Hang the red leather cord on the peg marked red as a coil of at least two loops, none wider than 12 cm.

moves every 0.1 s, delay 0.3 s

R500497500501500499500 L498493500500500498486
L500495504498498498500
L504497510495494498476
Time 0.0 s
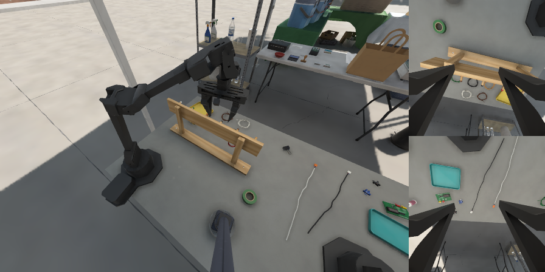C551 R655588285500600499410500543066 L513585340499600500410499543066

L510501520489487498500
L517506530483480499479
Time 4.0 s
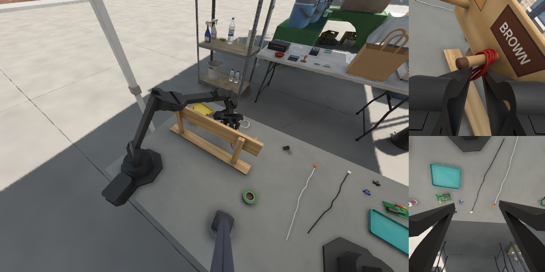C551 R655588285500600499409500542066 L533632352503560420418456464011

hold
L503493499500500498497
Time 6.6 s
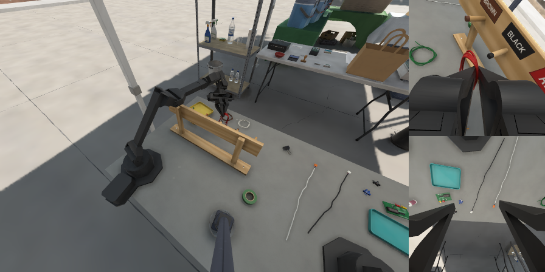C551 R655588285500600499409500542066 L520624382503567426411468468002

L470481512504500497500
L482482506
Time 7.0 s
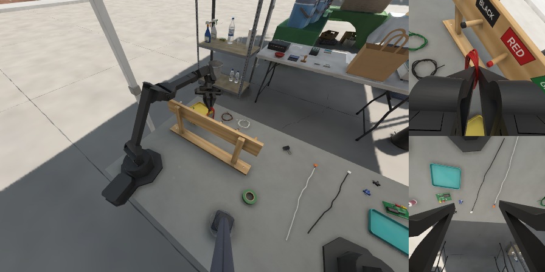C551 R655588285500600499409500542066 L505622391500571429408471472002

hold
hold
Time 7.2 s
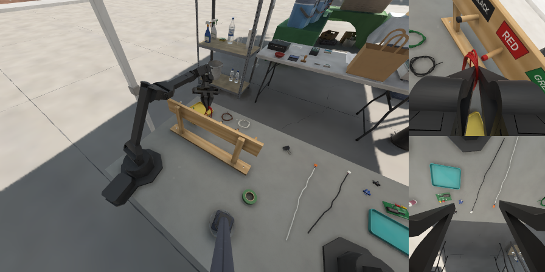C551 R655588285500600499409500542066 L503622392500571429409471471002

hold
hold
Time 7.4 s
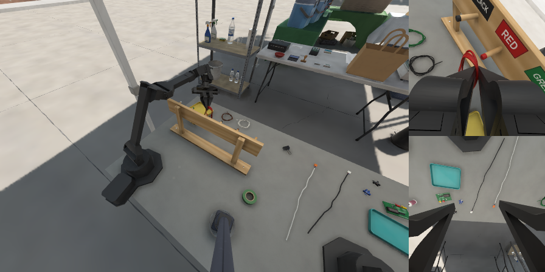C551 R655588285500600499409500542066 L503622392500571429409471471002

hold
hold
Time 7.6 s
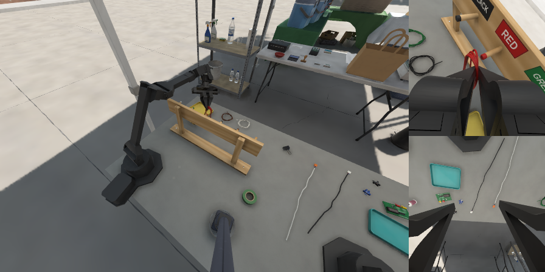C551 R655588285500600499409500542066 L503622392500571429409471471002

L497482498
hold
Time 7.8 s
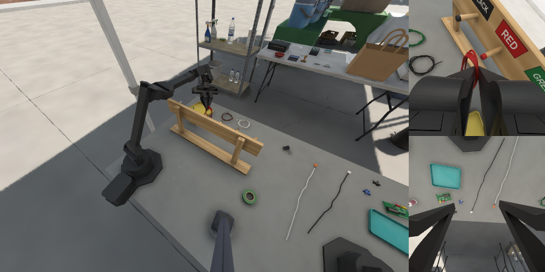C551 R655588285500600499409500542066 L503622392500571429409471471002

hold
hold
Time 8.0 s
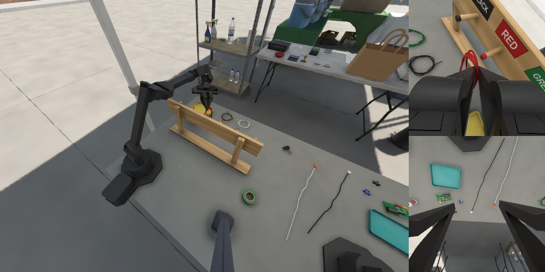C551 R655588285500600499409500542066 L503622392500571429409471471002

hold
hold
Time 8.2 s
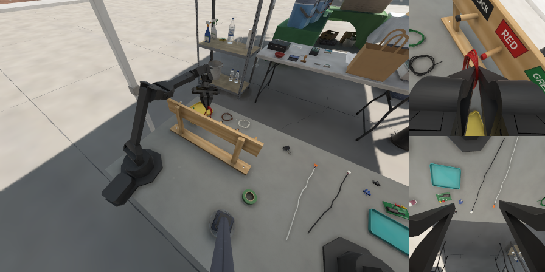C551 R655588285500600499409500542066 L502622392500571429409471471002

hold
hold
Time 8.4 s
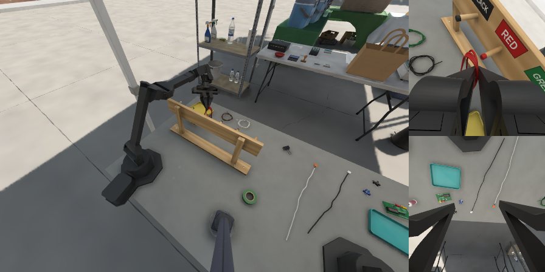C551 R655588285500600499409500542066 L502622392500571429409471471002

hold
hold
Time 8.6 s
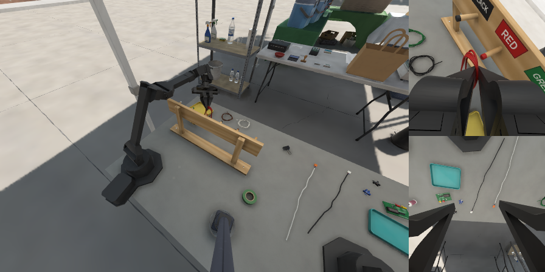C551 R655588285500600499409500542066 L502622392500571429409471471002

hold
hold
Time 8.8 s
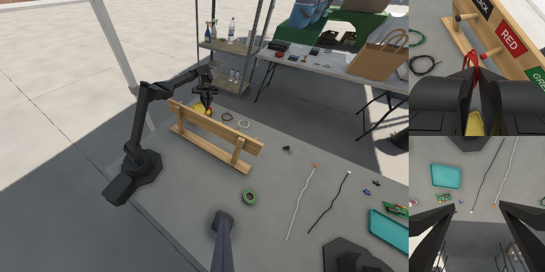C551 R655588285500600499409500542066 L502622392500571429409471471002

hold
hold
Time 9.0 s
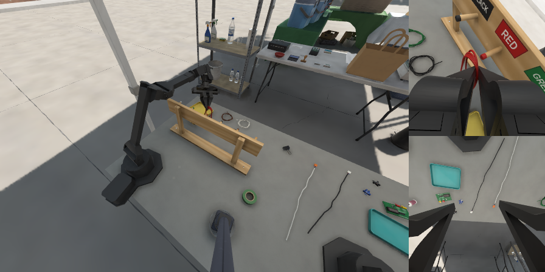C551 R655588285500600499409500542066 L502622392500571429409471471002

hold
L496481495503501497500
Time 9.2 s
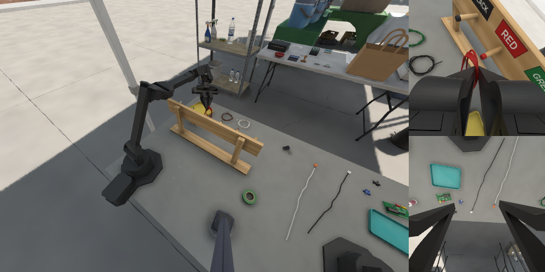C551 R655588285500600499409500542066 L502622392500571429409471471002

L495480491503502498500
L492480485504503498500
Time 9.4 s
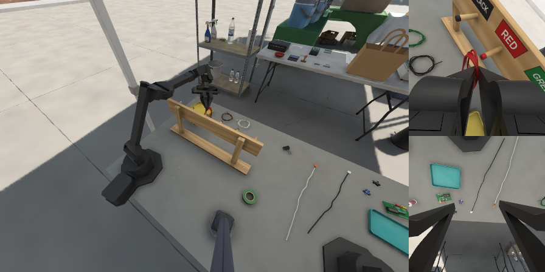C551 R655588285500600499409500542066 L502622392500571429409471471002

L490480481505503498500
L487482477505503497500
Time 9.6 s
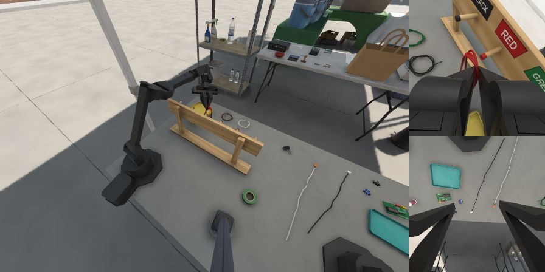C551 R655588285500600499409500542066 L502622392500571429409471471002

L485484476504502497500
L483487475
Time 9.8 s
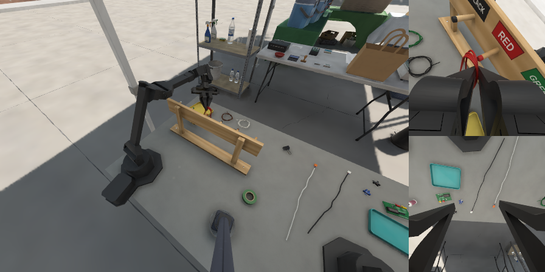C551 R655588285500600499409500542066 L501621390498571429409470473002

L482491477503502498500
L484499484503501498500
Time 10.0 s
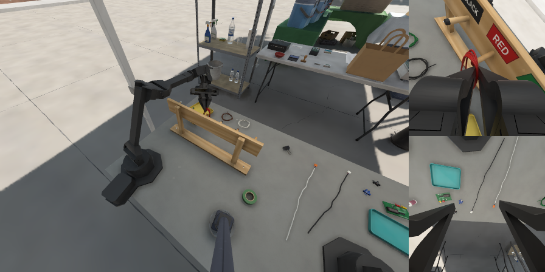C551 R655588285500600499409500542066 L499621387497571430408470474002

L487507491502501499500
L492513497501500499500
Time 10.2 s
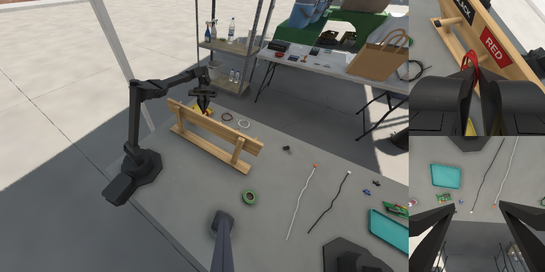C551 R655588285500600499409500542066 L497621383497571430408470474002

L496513501501500499500
L499511502
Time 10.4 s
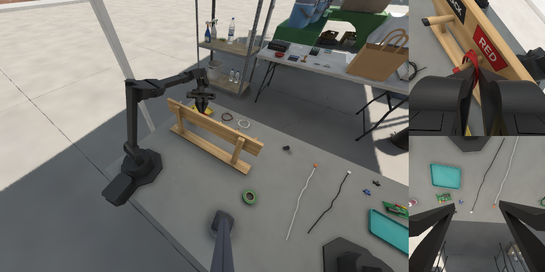C551 R655588285500600499409500542066 L494622381495571430408470475002

L500509503
L501507502
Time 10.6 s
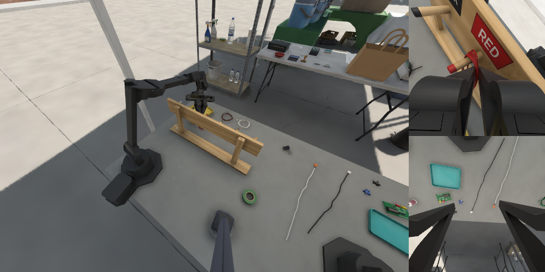C551 R655588285500600499409500542066 L493626381495571430408469476002

hold
hold
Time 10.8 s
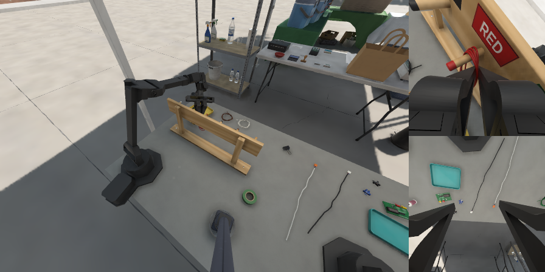C551 R655588285500600499409500542066 L493627381495571430408470475002

hold
hold
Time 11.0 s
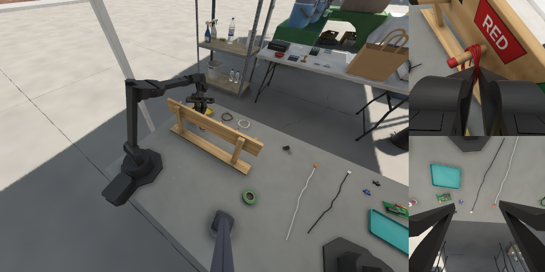C551 R655588285500600499409500542066 L493629381495571430408470475002

hold
hold
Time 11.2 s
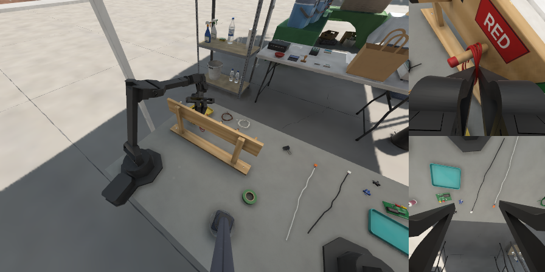C551 R655588285500600499409500542066 L494629381495571430408470475002

hold
hold
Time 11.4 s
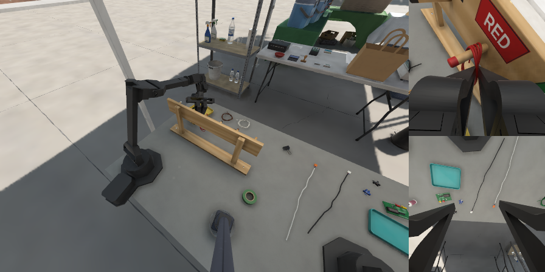C551 R655588285500600499409500542066 L494629381495571430408470475002

hold
hold
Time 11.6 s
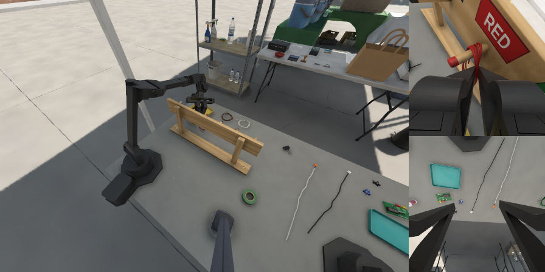C551 R655588285500600499409500542066 L494629381495571430408470475002

hold
hold
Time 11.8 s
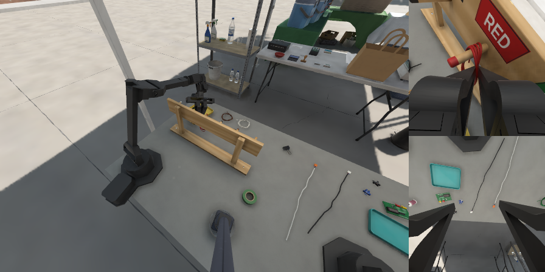C551 R655588285500600499409500542066 L494629381495571430408470475002

L500498500500500499524
hold
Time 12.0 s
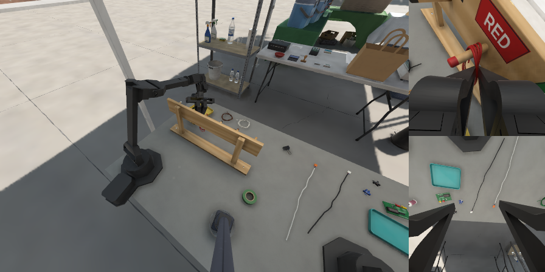C551 R655588285500600499409500542066 L493629381495571430408470475002

hold
hold
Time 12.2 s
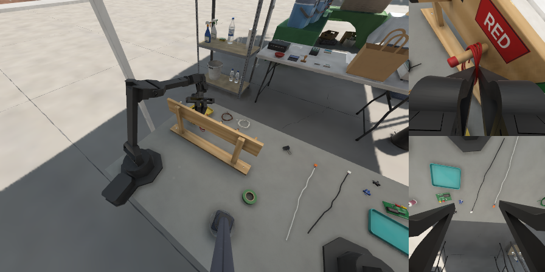C551 R655588285500600499409500542066 L493629381495571430408470475003

hold
L500495503
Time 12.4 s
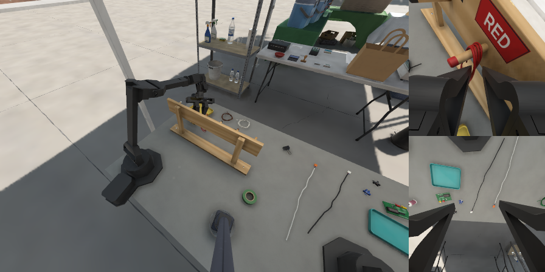C551 R655588285500600499409500542066 L493629381495571430408470475020

L500490507
L498485514501499499500
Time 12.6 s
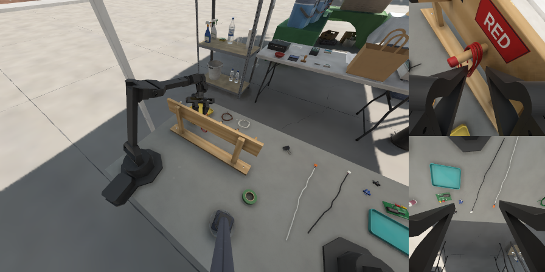C551 R655588285500600499409500542066 L493629381495571430408470475026

L497480520501498500524
L497474527501493500500
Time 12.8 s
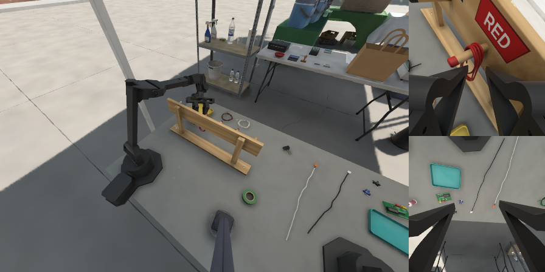C551 R655588285500600499409500542066 L493629381495571430408470476026

L499467532501486500500
L500460536501479500500
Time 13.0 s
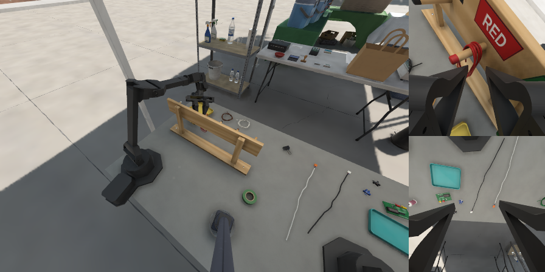C551 R655588285500600499409500542066 L493628382495571430408470476026

L499456538501475500500
L498460534501476500500
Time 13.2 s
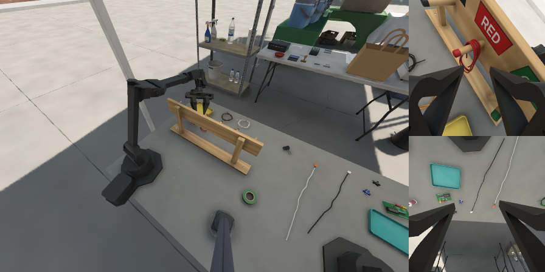C551 R655588285500600499409500542066 L493624387497571430409469472043

L497468528501481499500
L497478518501488499500
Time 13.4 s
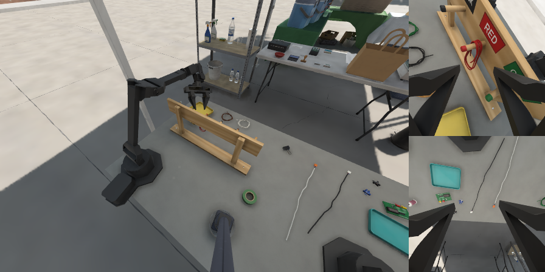C551 R655588285500600499409500542066 L493620391502571430412468465050

L499486510
hold
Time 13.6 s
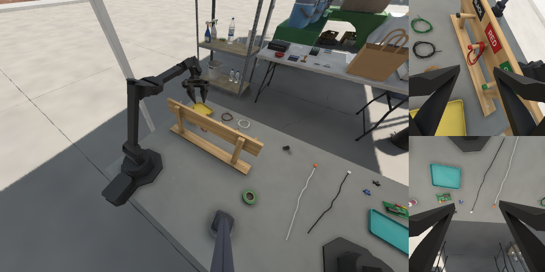C551 R655588285500600499409500542066 L492613398513572432420467450050

L500493502
hold
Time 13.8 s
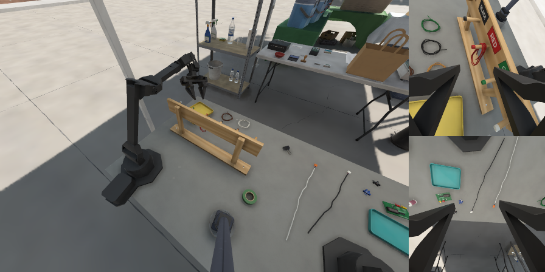C551 R655588285500600499409500542066 L492611400517572433423467445050

hold
hold
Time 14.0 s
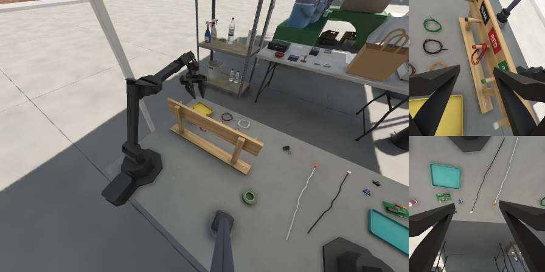C551 R655588285500600499409500542066 L492610401518572433424467444050

hold
hold
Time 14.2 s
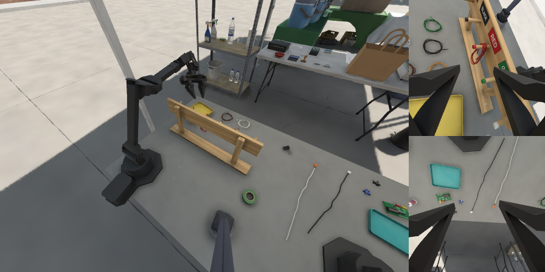C551 R655588285500600499409500542066 L492610401518572433424467444050

hold
hold
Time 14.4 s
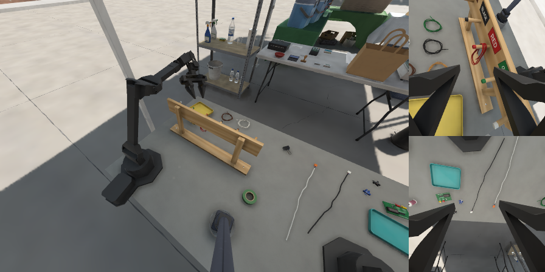C551 R655588285500600499409500542066 L492610401518572433424467444050

hold
hold
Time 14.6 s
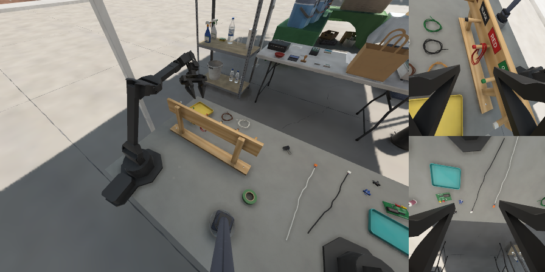C551 R655588285500600499409500542066 L492610401518572433424467444050

hold
hold
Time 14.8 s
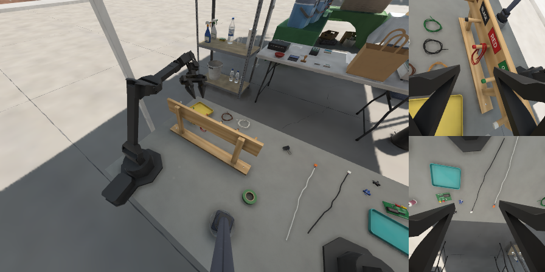C551 R655588285500600499409500542066 L492610401518572433424467444050

hold
hold
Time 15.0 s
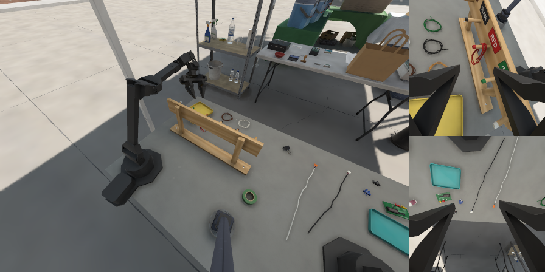C551 R655588285500600499409500542066 L492610401518572433424467444050

done
